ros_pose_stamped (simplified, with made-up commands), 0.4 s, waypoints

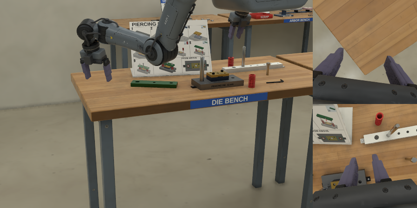R 535 -429 213, 40 -11 -91, -27 -96 0, 34. L 559 317 116, 11 -22 -97, -88 -48 1, 94. Base. Camera -956 1050 566, 78 -53 -32, -56 -83 -1
right_pose: {position: {x: 0.5349, y: -0.4288, z: 0.2130}, orientation: {x: 0.968, y: -0.133, z: 0.212, w: 0.028}}
right_gripper: {position: 0.0341}
left_pose: {position: {x: 0.5586, y: 0.3173, z: 0.1165}, orientation: {x: 0.855, y: -0.504, z: 0.105, w: 0.069}}
left_gripper: {position: 0.0940}
base: {forward: 0.0000, left: 0.0000, turn_left: 0.000}

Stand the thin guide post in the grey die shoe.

right_pose: {position: {x: 0.5806, y: -0.5553, z: 0.1752}, orientation: {x: 0.941, y: -0.263, z: 0.206, w: 0.055}}
left_pose: {position: {x: 0.5584, y: 0.3175, z: 0.1164}, orientation: {x: 0.855, y: -0.504, z: 0.104, w: 0.069}}
base: {forward: 0.0000, left: 0.0001, turn_left: 0.000}
